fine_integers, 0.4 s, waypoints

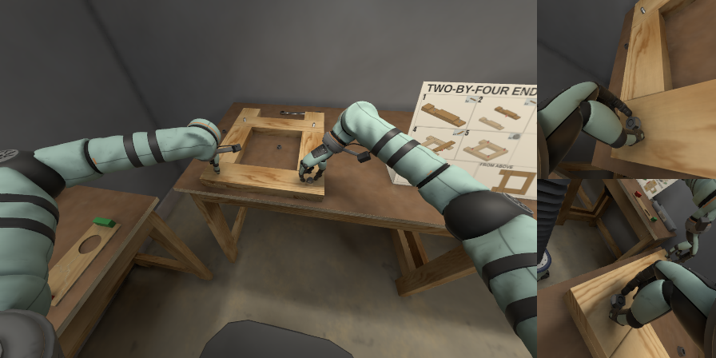R 560 -21 52, 0 0 -100, -34 94 0, 15, tips 12 20 104, 13 58 105, 5 36 62. L 562 288 51, 0 -1 -100, -81 -58 0, 15, tips 13 -20 105, 13 -58 105, 5 -37 62. Base. Camera 171 18 462, 66 15 -74, 19 -98 -3
56012,-2116,5198,-5421,30924,68,1451,1235,2013,10408,1303,5833,10487,531,3615,6239,56205,28758,5115,27914,-14336,95,1473,1285,-2017,10464,1319,-5823,10527,507,-3676,6184,0,0,0

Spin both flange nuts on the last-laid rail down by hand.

56061,-2087,5200,-5375,30946,21,1002,1235,2412,10408,1203,5533,10487,565,3625,6228,56232,28704,5084,27903,-14361,33,777,1285,-2617,10464,1319,-5423,10527,475,-3684,6223,-38,-74,3
